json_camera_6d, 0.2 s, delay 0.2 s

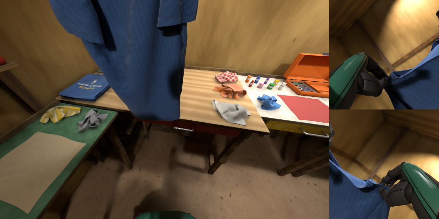R 2 -421 100, -29 -4 95, -23 -97 -11, 0, tips 17 46 121, 20 61 126, 3 60 125, -13 55 121, -28 56 109. L -205 -419 104, 19 -5 98, -17 98 8, 0, tips 15 -49 120, 17 -56 125, 3 -57 126, -13 -49 121, -28 -51 109. Base. Head 0 34. Camera 1282, 0 -73 -68
{"right": {"position": [0.002, -0.421, 0.100], "rotation": [-0.928, 0.251, -0.276, -0.229, -0.967, -0.110], "gripper": 0.000, "thumb": [0.017, 0.046, 0.121], "index": [0.020, 0.061, 0.126], "middle": [0.003, 0.060, 0.125], "ring": [-0.013, 0.055, 0.121], "little": [-0.028, 0.056, 0.109]}, "left": {"position": [-0.205, -0.419, 0.104], "rotation": [0.967, 0.179, -0.182, -0.166, 0.982, 0.084], "gripper": 0.000, "thumb": [0.015, -0.049, 0.120], "index": [0.017, -0.056, 0.125], "middle": [0.003, -0.057, 0.126], "ring": [-0.013, -0.049, 0.121], "little": [-0.028, -0.051, 0.109]}, "base": [0.000, 0.000, 0.000], "head": [0.000, 0.602]}

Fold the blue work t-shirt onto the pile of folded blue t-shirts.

{"right": {"position": [0.003, -0.414, 0.107], "rotation": [-0.931, 0.243, -0.272, -0.224, -0.969, -0.100], "gripper": 0.000, "thumb": [0.019, 0.070, 0.108], "index": [0.020, 0.040, 0.118], "middle": [0.004, 0.051, 0.121], "ring": [-0.013, 0.054, 0.121], "little": [-0.028, 0.056, 0.109]}, "left": {"position": [-0.204, -0.413, 0.112], "rotation": [0.964, 0.183, -0.190, -0.172, 0.982, 0.077], "gripper": 0.000, "thumb": [0.019, -0.069, 0.109], "index": [0.020, -0.037, 0.117], "middle": [0.004, -0.046, 0.121], "ring": [-0.013, -0.049, 0.121], "little": [-0.028, -0.051, 0.109]}, "base": [0.000, 0.000, 0.000], "head": [0.000, 0.601]}
